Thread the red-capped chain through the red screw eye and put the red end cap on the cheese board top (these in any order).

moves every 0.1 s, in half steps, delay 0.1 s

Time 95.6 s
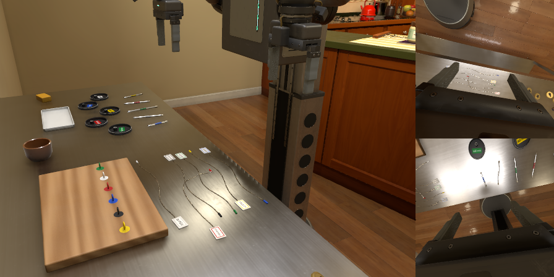C524 R471544508500600500457500590110e463465569 L544551433500600500543500410110e600455441

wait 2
L500500500500502500500
L500500498500504502500
L502502496502508504500
L504502494502512506500
L504502494502516506500
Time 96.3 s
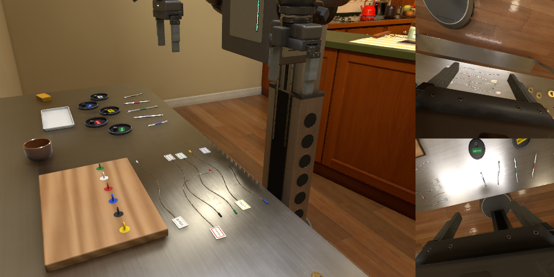C524 R471544508500600500457500590110e463465569 L544551432499600500541501409110e602456441

L502504492502520508500
R500500502 L503506490503522510500
L503506490503526512500
L505508490501530512500
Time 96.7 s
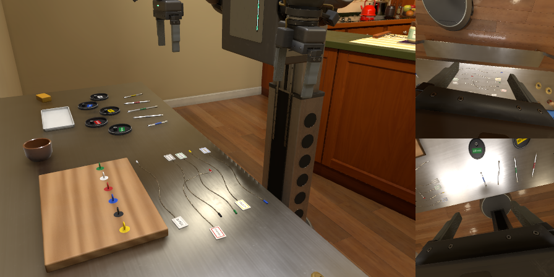C524 R471544508500600500457500590110e463465569 L544552431493600503528504404110e607460440

L503510490501534514500
L501514490501538516500
L498516492499542518500
L496518492497544518500e535550488
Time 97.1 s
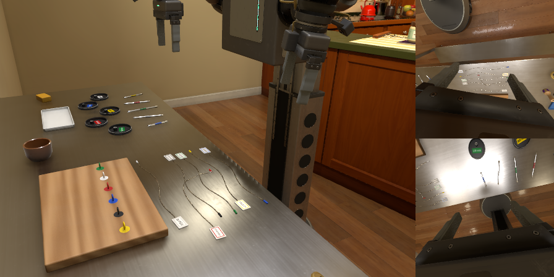C524 R471544508500600500457500590110e462465569 L545554428484599507505507400110e614467439

L492520494497548520500e533556486
L486522493495552522500e529558486
L482524495493554524500e525560485
L478526499490558525500e521564483
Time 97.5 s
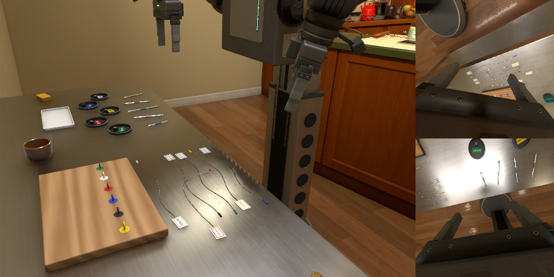C524 R471544508500600500457500590110e462465569 L543558427473596512470503405110e620477437

L474526500488562527500e515566483
L468526502486564529500e507564482
L462526506484566529500e501564480
L455526507480566531500e493568478
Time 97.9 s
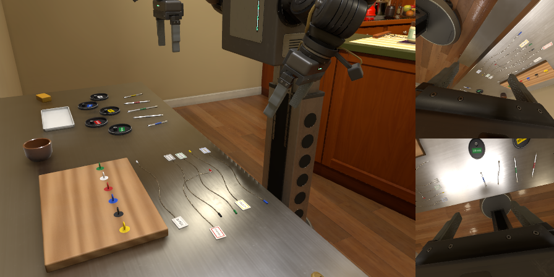C524 R471544508500600500457500590110e463465569 L538564427462591518434488425110e624490433

L451526511478568533500e487568477
L445522513474572535500e479560477
L443520515472574534500e469554476
L439518516468572534500e463550476
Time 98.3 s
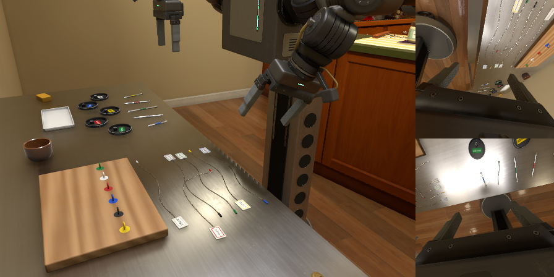C524 R471544508500600500457500590110e462465569 L529569428453584526414462467110e621503428

L437516522468574534500e455546475
L438516526466574532500
L440518530464576530500
Re500500498 L442518535462578530500e435526476
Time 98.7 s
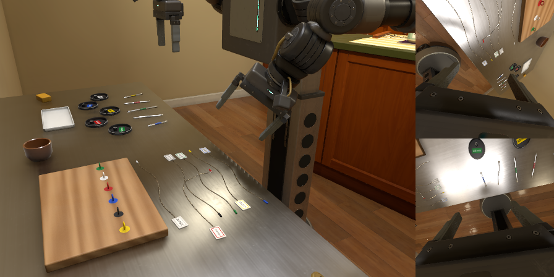C524 R471544508500600500457500590110e463465569 L516572432449579534422441522110e612513423

L446518537462580526500e429516476
L450516539461584524500e421502477
L456518539461586520500e413496479
L466514532461582516500e419484485
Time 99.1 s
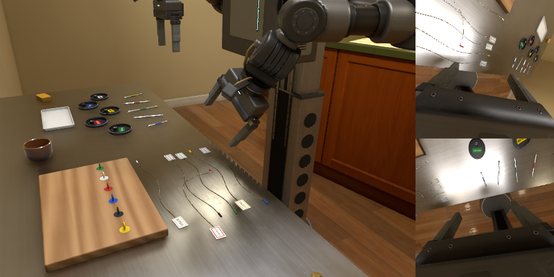C524 R471544508500600500457500590110e462465569 L505576439455580540460442571110e598517419

L474510527461582512500e417476487
L481504517461578510500e422466491
L488500507463576508500e426462498
L490496499464572506500e434456500
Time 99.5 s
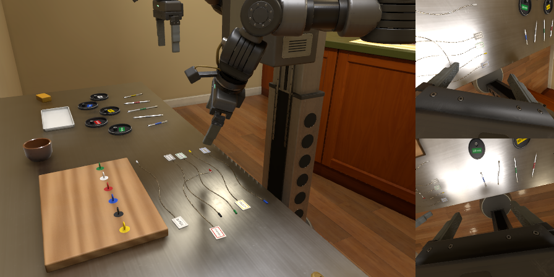C524 R471544508500600500457500590110e463465569 L499578445470587538513464592110e582512416

L494494492466568504500e442452505
L497488484468564500500e443446509
L499482478468558498500e451444511
L501480476470554496500e459446512
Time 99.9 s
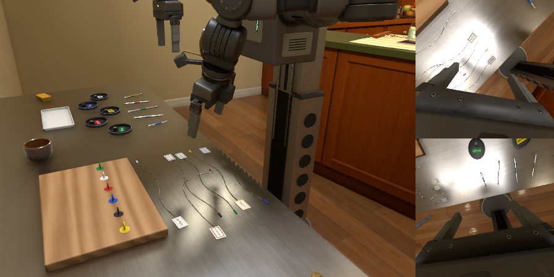C524 R471544508500600500457500590110e462465569 L498577443484595528557486581110e569503416

L504478474474548496500e467448514
L506476472476542495500e471450514
L506476472478536495500e477456515
L506478474482532495500e481462513
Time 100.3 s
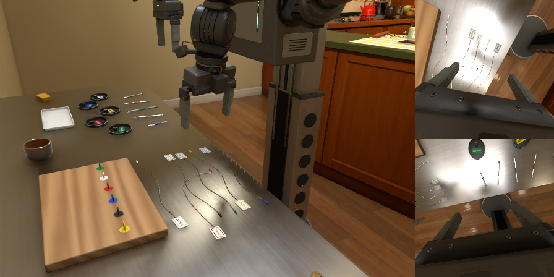C524 R471544508500600500457500590110e462465569 L499573438493599513581498559110e562492419

L505480478484528495500e485466513
L505482482488522495500e487472511
L505486486490516495500e489480509
L505490490494510496500e494486506
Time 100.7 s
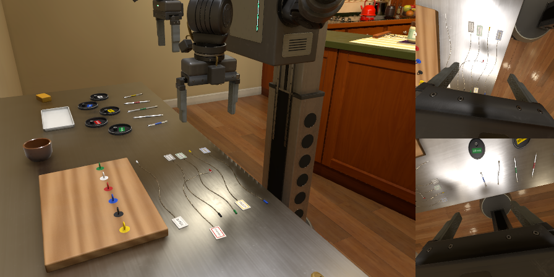C524 R471544508500600500457500590110e462465569 L500569433498600503591500541110e559485422

L502494494496504498500
hold
hold
hold
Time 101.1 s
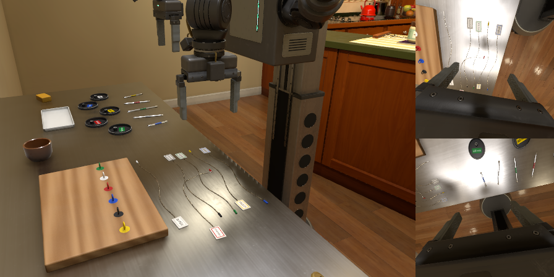C524 R471544508500600500457500590110e462465569 L500568432500600500593500538110e558484422

L500516502500498500460
L498536502500496500460
L500554502500494500460
L498564500500494500460
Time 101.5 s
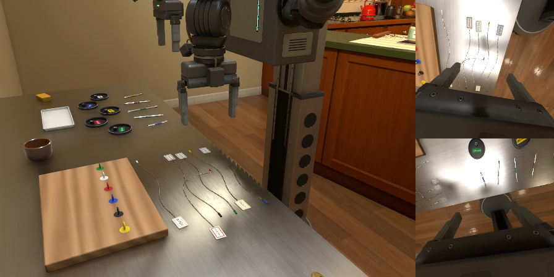C524 R471544508500600500457500590110e462465569 L500572432500600500592500539097e558485422

L500568500500494500460
L500568500500492500460
L500568502500492502460
L498568502500492502463
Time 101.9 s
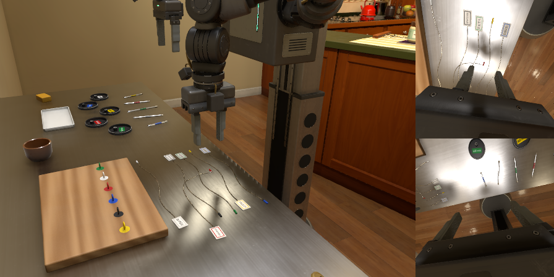C524 R471544508500600500457500590110e462465569 L500586432501600500590499544040e555492420

L498564502
L498556500500496500500e490538495
L500542500e494536496
L500530500e496522498
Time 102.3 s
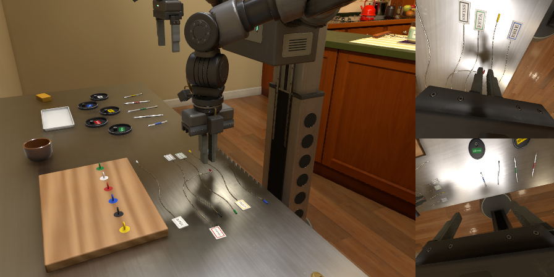C524 R471544508500600500457500590110e462465569 L500598432500600500588500547010e552500419

L500520502e496510500
L500516502e500510498
L500510500e498508500
hold
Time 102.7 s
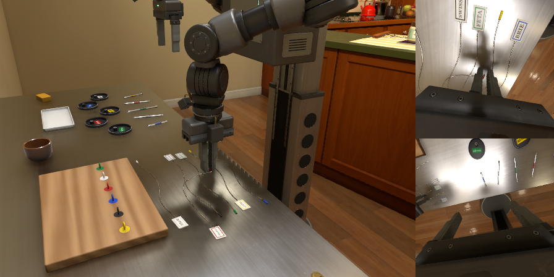C524 R471544508500600500457500590110e463465569 L500602432500600500588500547010e552504419

hold
hold
hold
L502506500500500500490
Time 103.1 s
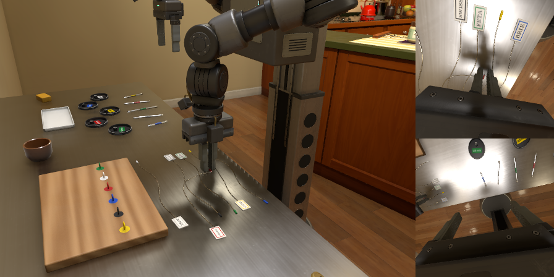C524 R471544508500600500457500590110e463465569 L500602432500600500588500547010e551504419

hold
hold
L500506500
L500502500
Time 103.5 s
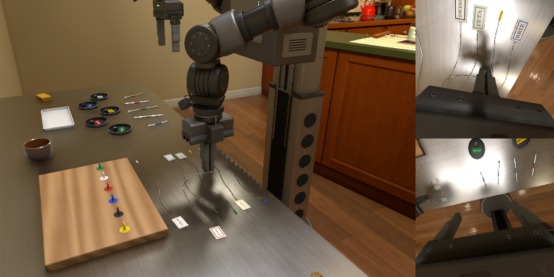C524 R471544508500600500457500590110e463465569 L500602432500600500588500547003e552504419

L500488500500492500500
L498470498500480500500
L479458489500460502500
L459460480498444502500
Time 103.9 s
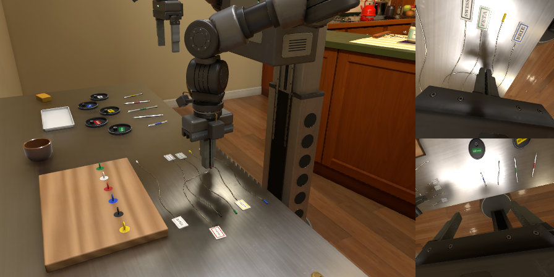C524 R471544508500600500457500590110e463465569 L499599431500600500584500555003e552503419

L440476468498430502500
L428492460500424504500
L422500457500420506500
L422502457500420506500
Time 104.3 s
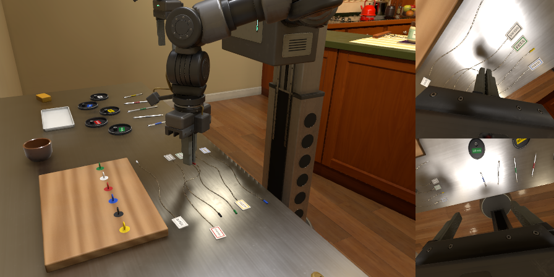C524 R471544508500600500457500590110e463465569 L487595425498600500547501588003e546502421

L424500457500420508500
L424500457500420508500
L422500457500422508500
L424504459500424506500
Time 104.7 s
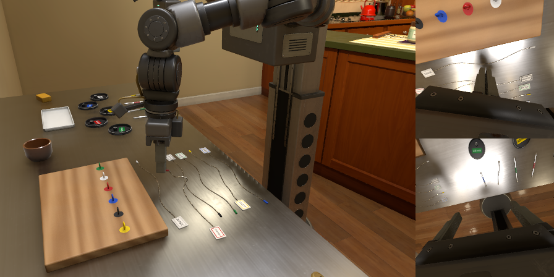C524 R471544508500600500457500590110e463465569 L472595416495600498493502600003e534506425

L432510466500442506500
L444512473500466506500
L459510480500484504500
L475508486500492502500
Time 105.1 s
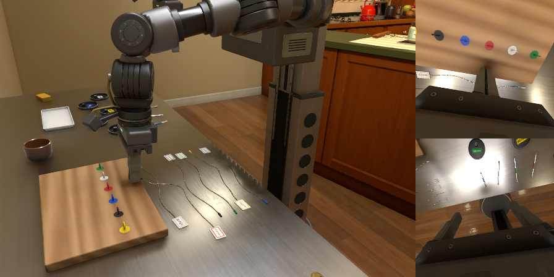C524 R471544508500600500457500590110e463465569 L459597409492600497459500591003e521510432

L488504493
hold
hold
hold
L500500500500500500510
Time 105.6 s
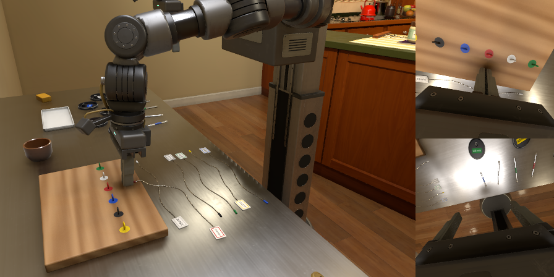C524 R471544508500600500457500590110e463465569 L457598408492600496457500590003e516512436

hold
hold
hold
L506494504500500498500
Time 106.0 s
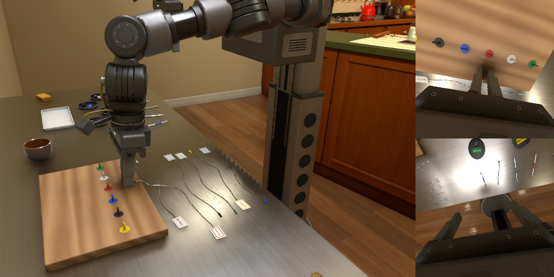C524 R471544508500600500457500590110e463465569 L457598408492600496457500590013e516512436

L515484509502500492500
L523480511505500490500
L527484514505500488500
L523492511505500490500
